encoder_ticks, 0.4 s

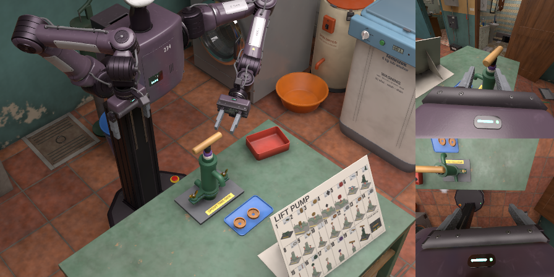R joints 13 146 19 119 -84 64 126, 324 -302 468, 0 0 -100, 0 -100 0, 110. L joints 98 67 -123 132 6 4 -105, 428 3 289, 34 -91 -23, -94 -35 1, 46. Torso joints 753. Base. Camera 1274 -976 1547, -48 51 -71, 74 67 -3
2199,3713,2266,3399,1096,2779,3482,110,3166,2810,652,3552,2122,2097,850,46,753,0,0,2048

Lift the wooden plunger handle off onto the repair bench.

2200,3713,2266,3399,1095,2780,3482,110,3035,2752,639,3440,2282,2289,770,46,753,0,0,2048
